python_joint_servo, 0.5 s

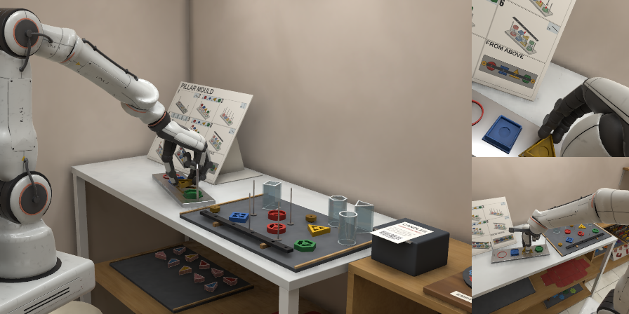R joints 7 -3 125 -41 28 54, 591 -85 849, 11 9 -99, 79 -61 3, 32, tips 21 36 176, 34 87 178, 9 92 178, -14 59 85, -31 58 77. Torso joints 339. Base. Camera -880 -1125 1350, 84 49 -24, 51 -86 0
arm.servo_j([0.114, -0.057, 2.186, -0.715, 0.493, 0.937])
arm.gripper.move(0.032)
arm.move_thumb(0.021, 0.036, 0.176)
arm.move_index(0.034, 0.087, 0.178)
arm.move_middle(0.009, 0.092, 0.178)
arm.move_ring(-0.014, 0.059, 0.085)
arm.move_little(-0.031, 0.058, 0.077)
torso.move(0.339)
base.move(0.000, 0.000, 0.000)

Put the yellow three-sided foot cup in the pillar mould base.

arm.servo_j([0.131, -0.028, 2.149, -0.616, 0.519, 0.815])
arm.gripper.move(0.017)
arm.move_thumb(0.022, 0.043, 0.175)
arm.move_index(0.033, 0.083, 0.177)
arm.move_middle(0.009, 0.089, 0.177)
arm.move_ring(-0.015, 0.059, 0.085)
arm.move_little(-0.030, 0.058, 0.077)
